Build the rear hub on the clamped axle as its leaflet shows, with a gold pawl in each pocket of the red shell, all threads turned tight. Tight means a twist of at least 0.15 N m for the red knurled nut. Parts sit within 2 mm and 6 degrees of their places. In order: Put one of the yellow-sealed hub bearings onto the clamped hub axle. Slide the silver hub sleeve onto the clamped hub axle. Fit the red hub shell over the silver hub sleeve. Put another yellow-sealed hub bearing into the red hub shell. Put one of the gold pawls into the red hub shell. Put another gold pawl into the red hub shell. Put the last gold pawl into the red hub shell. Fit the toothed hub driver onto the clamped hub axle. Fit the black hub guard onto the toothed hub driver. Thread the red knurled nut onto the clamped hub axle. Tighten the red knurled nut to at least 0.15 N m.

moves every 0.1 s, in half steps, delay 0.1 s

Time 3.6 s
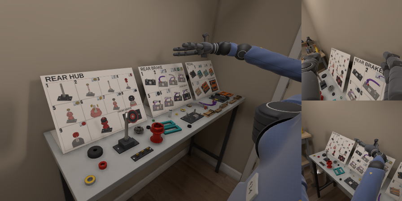C523 R546518474401507490492527596152t500408677i515590678m485590678e720540413

R499498498
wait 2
R497498497e500494500
Re502490499
R498500499e502486499
Re503484497
Re501482498
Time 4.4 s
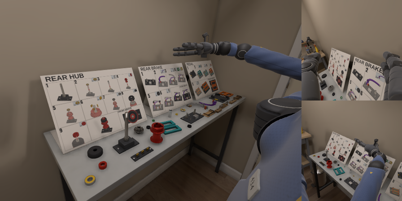C523 R546518474401507490492527596152t500408677i515590678m485590678e720538413

Re503480497
Re503476497
Re503474497
Re503474497
Re502474499
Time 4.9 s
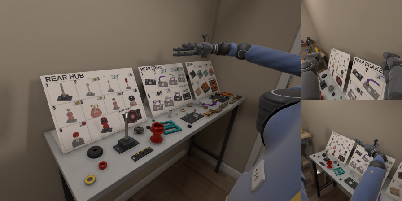C523 R546518474401507490492527596152t500408677i515590678m485590678e721532412

Re502468499
Re503460497
Re503462497
Re502466499
Re501464502
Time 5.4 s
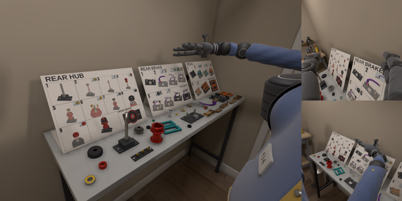C523 R546518474401507490492527596152t500408677i515590678m485590678e721522411

Re501460502
Re501458502
Re499460502
Re499462502
Re499468504
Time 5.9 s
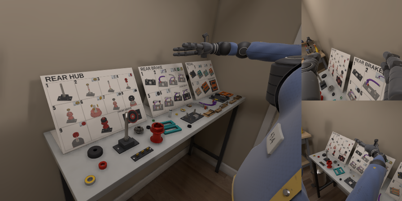C523 R546518474401507490492527596152t500408677i515590678m485590678e722512411

Re497466505
Re497466505
Re497468505
Re498470507
R498498499e498466507
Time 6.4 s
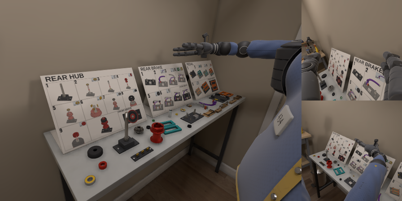C523 R546518474401507490492527596152t500408677i515590678m485590678e722503411

Re496470507
Re497478505
Re497488505
hold
Re497494505
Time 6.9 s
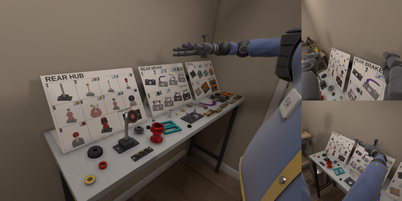C523 R546518474401507490492527596152t500408677i515590678m485590678e721496412

hold
hold
hold
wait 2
R498496499
R496496499 B499500500
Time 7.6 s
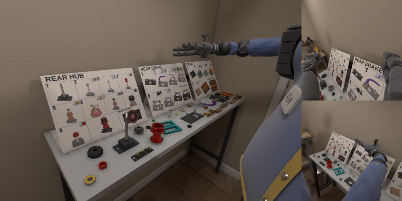C523 R546518474401507490492527596152t500408677i515590678m485590678e721495412

R494496502 B498501500
R494496502 B497501500
R494496502 B496502500
R491498505 B495502500
R489498505 B494502500
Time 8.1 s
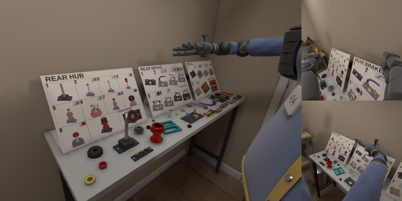C523 R546518474401507490492527596152t500408677i515590678m485590678e721495413

R488498508 B494502500
R488498510 B493503500
R486496510 B492503500
R486496510 B491503500
R484496511 B491504500
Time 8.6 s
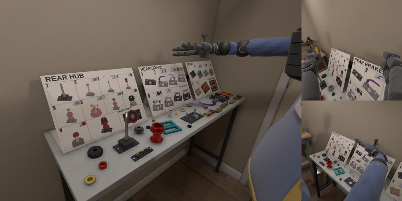C523 R546518475401507490492527596152t500408677i515590678m485590678e722495414

R483498511 B490504500
R481498514 B489504500
R482498516 B488504500
R480496516 B488505500
R480496516 B487505500
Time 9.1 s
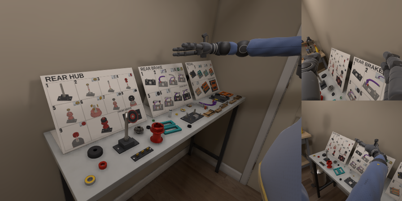C523 R546518475401507490492527596152t500408677i515590678m485590678e722495415

R478496517 B486505499
R478498517e479510527 B486505500
R478498519e479512527 B486505500
R477498519e479512527 B485506500
R475496522e479508527 B485506500
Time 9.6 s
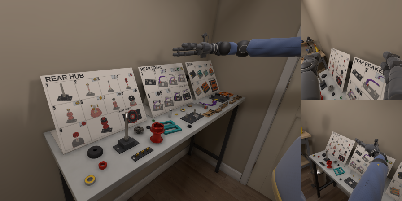C523 R546518475401507490492527596152t500408677i515590678m485590678e723497416

R475496520 B484506500
R475496520 B484506500
R477498521 B484506500
R475498520 B484506499
R473496521 B483506500
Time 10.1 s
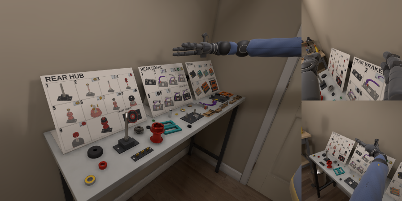C523 R546519475401507490492527596152t500408677i515590678m485590678e724498417

R473496523 B483507500
R473496521 B483507500
R475496522e473512527 B483506500
R475496522e476512524 B483506500
R476498524e474508524 B483506500
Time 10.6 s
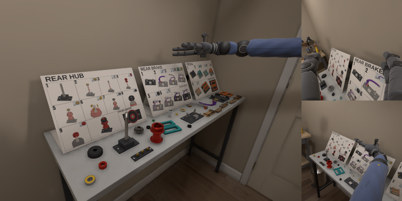C523 R546518475401507490492527596152t500408677i515590678m485590678e724499417

R475496522e474508524 B483506500
R475494520 B484506500
R477496519 B484507500
R474498518 B484507500
R477496519 B484506500
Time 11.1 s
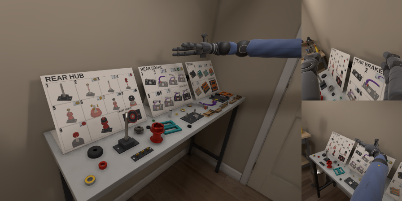C523 R546518475401507490492527596152t500408677i515590678m485590678e724500417

R477496521 B484505499
R479496521 B485505499
R480496518 B485506500
R478496517 B486506500
R479494515 B486505500
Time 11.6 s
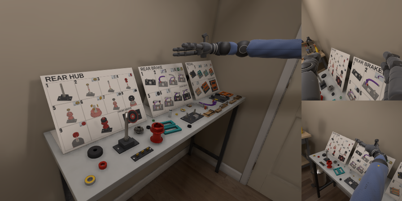C523 R546519475401507490492527596152t500408677i515590678m485590678e724501416

R482494516 B487505500
R482496516 B487505500
R482496516 B488504500
R485496513 B489504500
R485496513 B490504500
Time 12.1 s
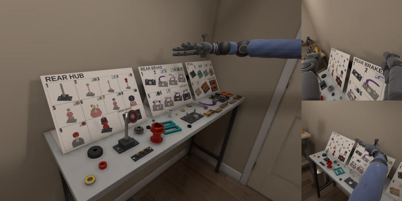C523 R546518475401507490492527596152t500408677i515590678m485590678e723502415

R486496510 B490504500
R486496508 B491504500
R490496509 B492503500
R490496507 B492503500
R490496507 B493503500
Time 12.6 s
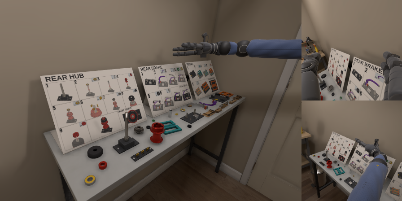C523 R546518475401507490493527596152t500408677i515590678m485590678e723502414

R493494504 B494502500
R493496504 B495502500
R495498504 B496502500
R496496501 B497501500
R498494499 B497500500
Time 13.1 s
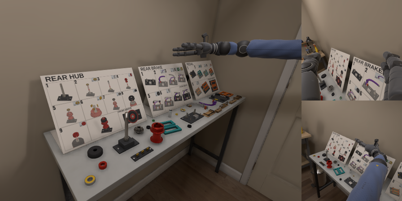C523 R546519475401507490493527596152t500408677i515590678m485590678e723503413

R499496498
hold
R499496498
hold
hold
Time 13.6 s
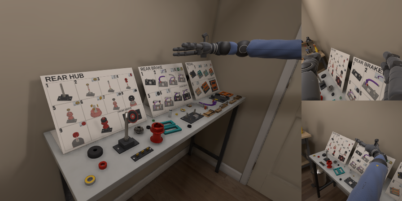C523 R546518475401507491493527596152t500408677i515590678m485590678e723503413

hold
hold
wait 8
R505508494t500503500i500497500m500497500
R507522494499500498500t500512500i500489500m500489500
R510532493498500494500i500488500m500488500
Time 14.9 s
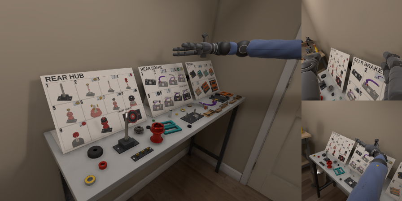C523 R546519475401507491493527596152t500409677i515590678m485590678e723503413

R512534492496500493500t500510499i500489499m500489499
R514538490494502487500t500508499i500490499m500490499
R514540490493502483500t500507500i500489500m500489500
R514538490492502481500t500506500i500488500m500488500
R514538492489502478500t500506500i500488500m500488500
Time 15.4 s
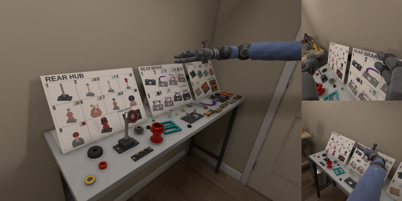C523 R549530473402515491496532595123t500425677i515571678m485571678e725501412

R512536492489502476500t500507500i500488500m500488500
R512532490491504476500t500508500i500488500m500488500
R511530488491504476500t500508500i500488500m500488500
R514528490488504474500t500509500i500488497m500488497e492506507
R512526490488506474500t500509500i500488492m500488492e488506508
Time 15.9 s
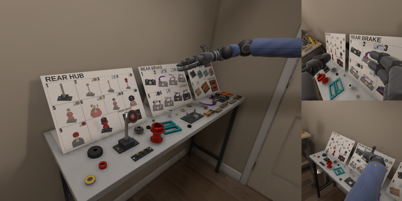C523 R552541472406534491506540591095t500436677i515553678m485553678e725499412

R512524490490506474500t500510500i500488487m500488487
R512526490490506472500t500510500i500488485m500488485
R512522490490506474500t500510497i500489490m500489490
R512522490492508473500t500512490i500491495m500491495
R512524490492508473500t500512485i500498498m500498498
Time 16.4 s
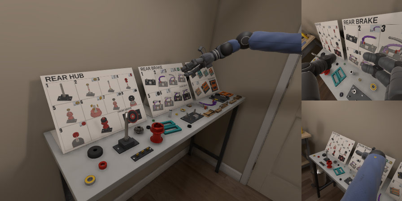C523 R556549470416553492521547586061t500450676i515533662m485533662e722500413

R512524490490508472500t500512485i500497499m500497499
R510522491490510472500t500510491
R509522489492510473500t500507497i500499500m500499500
R509522489494510473500t500499504i500496499m500496499
R509522489494510473500t500494503i500499500m500499500
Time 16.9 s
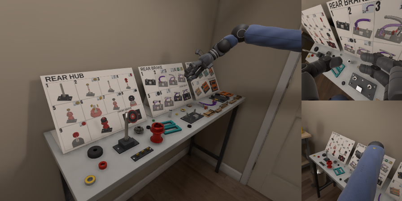C523 R559557468429570493539547579038t500468659i515528660m485528660e715500417

R507526489492512473500t500499498
R508526491494512473500t500502497i500501501m500501501
R506526492494512473500t500504497
R506526492494512473500i500501500m500501500
R504528493496512474500t500503500
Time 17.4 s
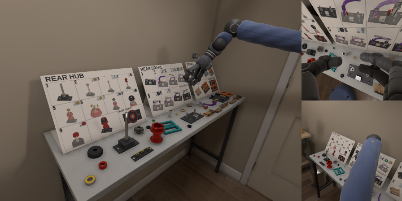C523 R561564467447584495557540572038t500467659i515527660m485527660e704504422

R502528493496514474500
R502528493497514476500t500502500
R502520493499508482500
R501510496500504487500
R501504498500504492500
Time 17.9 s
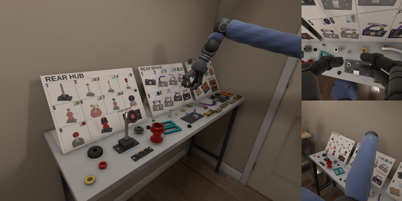C523 R563572466464593497571530563036t500470659i515528660m485528660e692507427

R501504496500504494500
R499506496500502494500
R498506494500502494500
R498506494498504494500
R501504496499504496500
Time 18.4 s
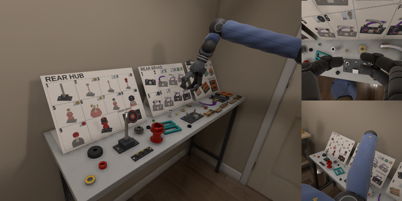C523 R563575466470595497575525561036t500470659i515528660m485528660e687509428

R501502498501502496500
R503508497500504494500
R501508496500504492500
R501510496500504492500
R501510498500504492500
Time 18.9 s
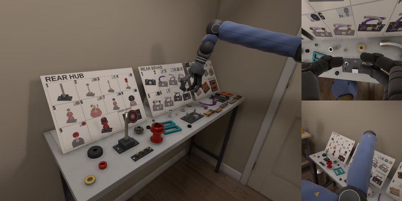C523 R563577466475597497578522558036t500470659i515528660m485528660e685506429

R501510498500506492500
R501514496501506489500
R500524494502508485500e464460505
R501534496501510481500e450456507
R501540498501512481500e443462506
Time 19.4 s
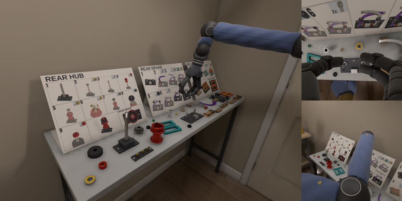C523 R563582465483599498582515555036t500470659i515528660m485528660e679500430

R501542498501512481500e445476506
R503538495502510485500e456486505
R503536495503506489500e464494505
R501532498502504493500
R501528498501502496500
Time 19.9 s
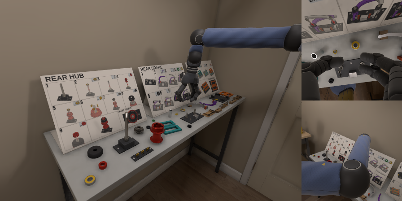C523 R564593465498600500588502547036t500470659i515528660m485528660e668494431

R499522496
R499516496
R501508498
R503500497
hold
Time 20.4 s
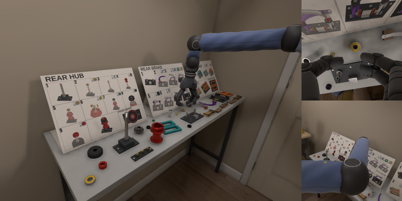C523 R564599465500600500589500546036t500470659i515528660m485528660e665495431

hold
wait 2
R501494496
hold
R501494496
hold
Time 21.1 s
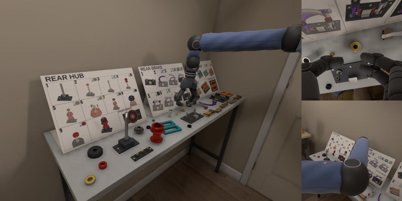C523 R564599465500600500589500546036t500470659i515528660m485528660e666495431

hold
R502504506
R500512515500502500500
R499516517
R497516518
R497520520502500499500
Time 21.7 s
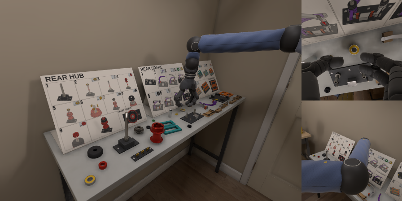C523 R564602468500600500589500545036t500470659i515528660m485528660e664495432

R499522517
R499522511
R501520502
R501516498
R501510498
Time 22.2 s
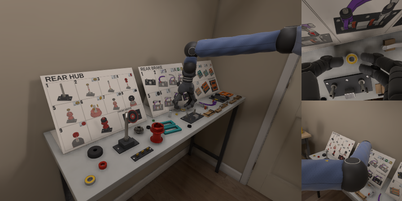C523 R563608472500600500589500545036t500470659i515528660m485528660e661497432

R501504498
R501502498t500504500i500496500m500496500
Rt500510500i500495500m500495500
Rt500506500i500495500m500495500
Ri500495500m500495500
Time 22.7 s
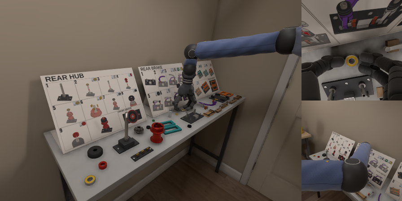C523 R563610472500600500589500545029t500474659i515525660m485525660e661497432

Rt500496500i500495500m500495500
Rt500497500i500499500m500499500
Rt500501498i500498499m500498499
Rt500503500i500498500m500498500
Rt500501500i500499500m500499500
Rt500503499i500498499m500497499
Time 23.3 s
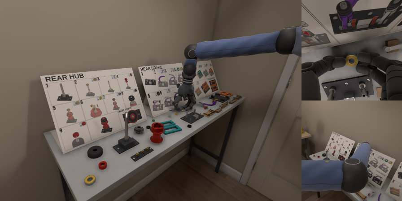C523 R563610472500600500589500545022t500476658i515520660m485520660e661497432

Rt500506497i500496498m500495498
Rt500507496i500495497m500494497
Rt500508496i500494497m500493497
R501490498
R501482496t500509496i500493497
R498476492m500492497
R492472486e487486500
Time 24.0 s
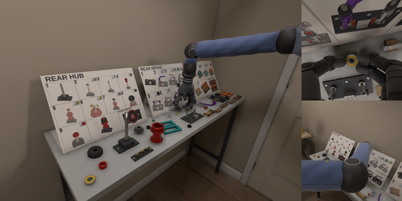C523 R563609472500600500589500545021t500476659i515520660m485520660e661497432

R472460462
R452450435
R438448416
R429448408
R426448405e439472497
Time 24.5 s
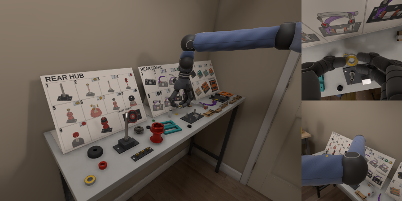C523 R552598458500600501589500545021t500476659i515519660m485520660e657493432

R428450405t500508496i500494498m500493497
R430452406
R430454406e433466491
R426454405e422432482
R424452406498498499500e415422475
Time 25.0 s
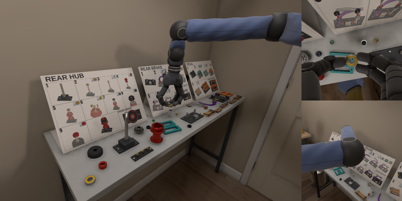C523 R533587434500600501589500545021t500476659i515519660m485520660e642485430

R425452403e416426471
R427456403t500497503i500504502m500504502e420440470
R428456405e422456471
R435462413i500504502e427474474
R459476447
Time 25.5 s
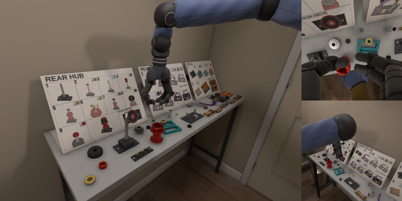C523 R513576409501600500589499546014t500481658i515517660m485517659e620466423

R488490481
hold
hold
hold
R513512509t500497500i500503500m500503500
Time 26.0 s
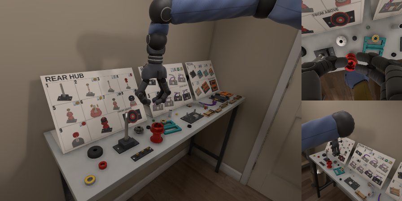C523 R510574406501600500589500546015t500480658i515518660m485518660e615464421

R530528524t500490500i500510500m500510500
R550546542
R559556551
R563564556
R562564555e554536519
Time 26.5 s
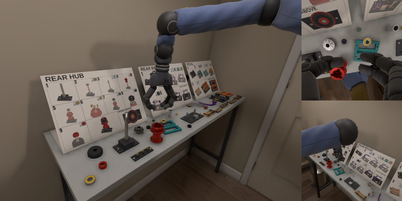C523 R520585415501600499589500546034t500471658i515527660m485527660e623471425

R550556542502500501500
R535546527
R519530515
R508516506
hold
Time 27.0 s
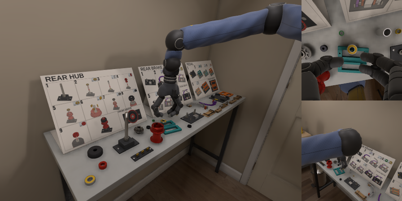C523 R530598424500600500589500546035t500470658i515528660m485528660e633478428

R501498498
hold
hold
R497506505
R493514511
R489520514
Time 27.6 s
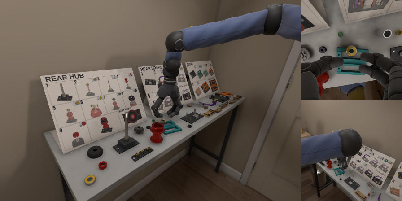C523 R529599425500600500589500546035t500470658i515528660m485528660e633479428

R489518512501500502500
R493516506
R500514500
R503516497
R501516498
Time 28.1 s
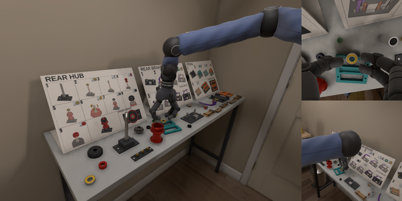C523 R528605428500600500589500546035t500470658i515528660m485528660e630481428

R499512498
R499506498
R501502498
hold
hold
